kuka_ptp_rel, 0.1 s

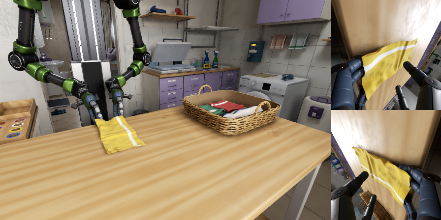R joints -47 -32 103 -103 -40 -60, 382 -71 918, 67 19 -72, -73 0 -68, 69, tips 0 -48 145, 12 36 145, -12 40 146. L joints -58 -26 100 -95 -51 -67, 382 28 918, 68 -16 -72, 73 0 68, 69, tips 0 48 145, 12 -36 145, -12 -40 145. Torso joints 773. Base. Camera 1187 -195 1263, -79 49 -36, 53 85 0

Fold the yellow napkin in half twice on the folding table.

R: GRIP(97.5)
R: SET_index({index_x 0.0, index_y 3.1, index_z -1.0})
R: SET_middle({middle_x 0.0, middle_y 2.1, middle_z -0.1})
L: GRIP(96.6)
L: SET_index({index_x 0.0, index_y -1.8, index_z 0.0})
L: SET_middle({middle_x 0.0, middle_y -1.9, middle_z -0.1})
